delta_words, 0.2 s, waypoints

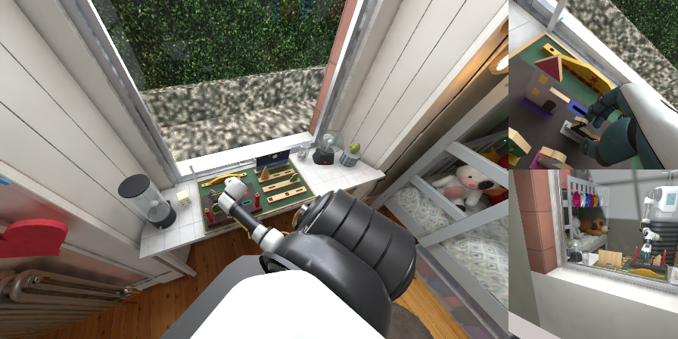R -118 750 478, 1 100 3, -33 -3 94, 21, tips 15 29 124, 23 65 125, 6 65 125, -10 40 65, -21 39 58. Base. Head -47 49. Camera 1548, 0 76 65, 100 0 0

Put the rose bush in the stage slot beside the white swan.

R right 31 up 33 away 11 tipright 1 open 1t500500500i500500500m500500500r500500501l500500502 B500500500 E500500
